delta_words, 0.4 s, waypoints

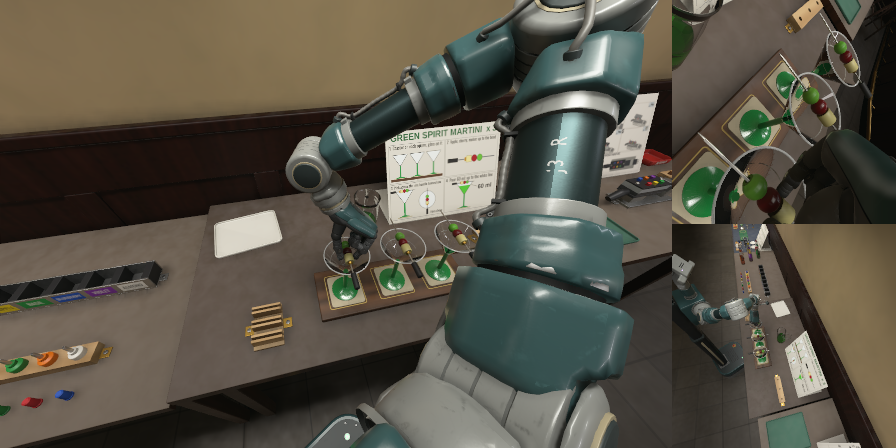R 27 417 312, -15 94 -29, 95 22 21, 10, tips 16 30 124, 15 65 125, 7 45 63, -10 43 56, -22 42 50. Base. Head -38 46. Camera 1419, 0 72 70, 100 0 0

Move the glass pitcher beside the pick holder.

R up 1 tipaway 0 open 8t500495500i500504500m500499509r500498507l501497506 B500500500 E501500
